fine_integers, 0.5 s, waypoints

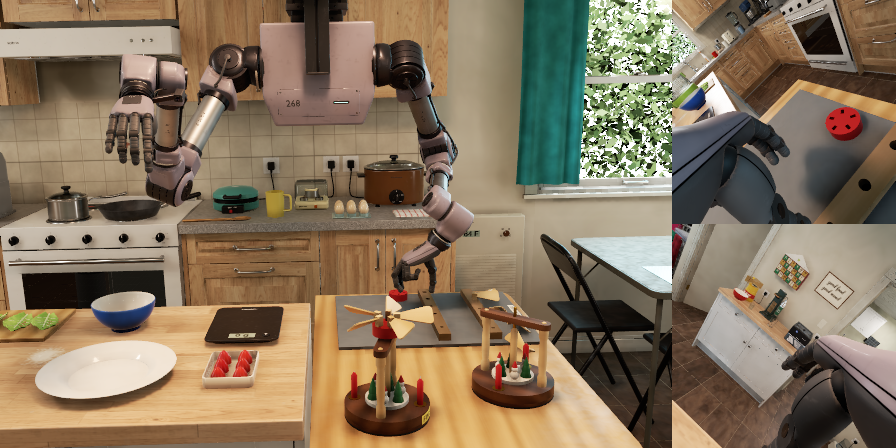R 549 -320 1351, 25 4 -97, 95 16 26, 96, tips 15 -12 123, 26 105 124, 5 106 125, -16 106 122, -40 102 103. L 75 251 941, 0 0 -100, 26 97 0, 67, tips 15 -6 125, 24 -87 126, 5 -87 126, -11 -40 66, -27 -38 59. Base. Camera 1737 12 1485, -98 1 -21, 2 100 -2
54919,-32019,135100,19060,22645,2956,9600,1501,-1206,12306,2592,10543,12444,500,10634,12532,-1610,10619,12174,-3972,10203,10318,7547,25130,94130,4054,31150,-39,6687,1480,-551,12475,2417,-8734,12565,500,-8742,12564,-1134,-4041,6594,-2705,-3766,5943,0,0,0

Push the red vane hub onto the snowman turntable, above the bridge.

54906,-32009,135086,19059,22643,2952,9600,1499,-1201,12307,2591,10539,12445,500,10631,12533,-1610,10615,12175,-3972,10200,10320,-3872,21702,90968,8294,30316,-45,6708,1490,-544,12475,2410,-8698,12565,500,-8760,12566,-1144,-4048,6542,-2717,-3798,5915,9,-12,1
